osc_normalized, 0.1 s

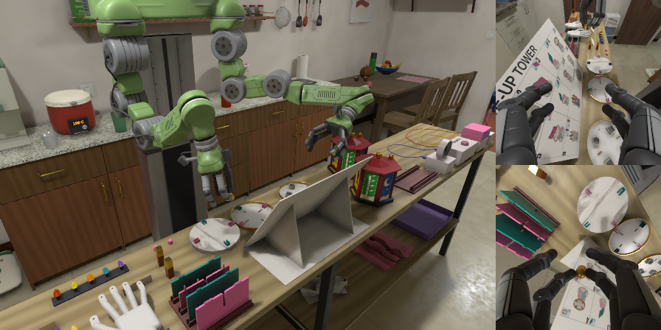R 503 -135 230, 15 17 -98, -71 70 1, 42, tips 18 -39 146, 18 19 147, -18 17 148, -18 -12 147. L 522 256 262, 5 -82 -57, -100 -6 0, 80, tips 19 48 147, 18 -48 146, -18 -48 147, -18 48 147. Base. Camera 1130 -543 709, -70 55 -46, 62 78 0

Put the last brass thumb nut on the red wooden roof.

[0.019, 0.162, 0.022, -0.012, -0.121, 0.220, 0.33, 0.000, 0.000, 0.000, 0.000, 0.000, 0.000, 0.000, 0.000, 0.000, 0.000, 0.000, 0.000, 0.000, 0.000, 0.000, 0.000, 0.000, 0.000, -0.27, 0.000, 0.000, 0.000, 0.000, 0.000, 0.000, 0.000, 0.000, 0.000, 0.000, 0.000, 0.000, 0.000, 0.000, 0.000]
